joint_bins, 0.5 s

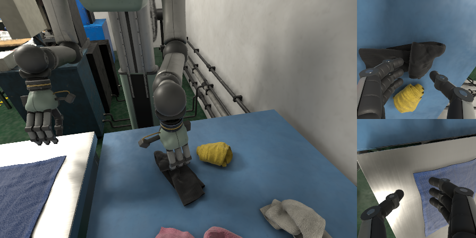R joints 1 2 -14 110 -9 -88 15, 526 -126 981, 37 6 -93, 92 14 37, 50, tips 0 -35 145, 23 32 146, 0 33 147, -23 33 146. L joints 19 3 -2 79 13 -108 14, 539 263 925, -17 0 -99, -89 -44 15, 51, tips 0 35 145, 23 -34 147, 0 -34 147, -23 -34 147. Torso joints 936. Base. Camera 931 307 1378, -78 -5 -62, -5 100 -2

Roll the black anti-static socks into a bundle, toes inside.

129 128 128 127 128 128 128 101 128 128 128 128 128 128 128 128 128 128 128 128 80 123 130 184 127 166 117 116 128 128 128 128 128 128 128 128 128 128 128 128 128 128 128 128
